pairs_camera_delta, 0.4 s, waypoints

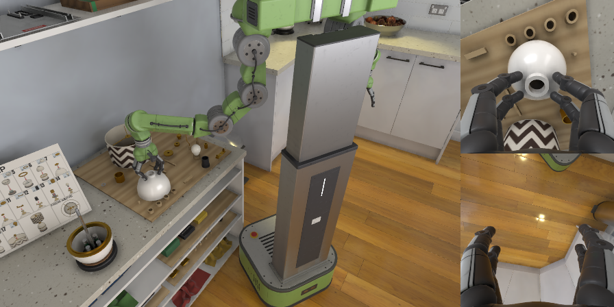R 689 -280 1703, 2 79 61, -94 -19 29, 126, tips 18 -74 147, 18 74 147, -18 74 147, -18 -74 147. L -337 81 1338, 3 79 61, -82 37 -44, 45, tips 19 30 146, 18 -31 146, -18 -31 147, -18 31 147. Base. Camera 1734, -3 -79 -61

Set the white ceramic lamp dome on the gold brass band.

R: position x=+0 y=+0 z=+0 rotation rx=+0.2 ry=-0.3 rz=-0.5 index index_x=+0 index_y=+0 index_z=+0 middle middle_x=+0 middle_y=+0 middle_z=+0 ring ring_x=+0 ring_y=+0 ring_z=+0 | L: position x=-1 y=+1 z=+2 rotation rx=+0.1 ry=-0.4 rz=+0.6 grip=-12 thumb thumb_x=+0 thumb_y=-8 thumb_z=+0 index index_x=+0 index_y=+8 index_z=+0 middle middle_x=+0 middle_y=+8 middle_z=+0 ring ring_x=+0 ring_y=-9 ring_z=+0 | base forward=+0 left=+0 turn_left=+0.0
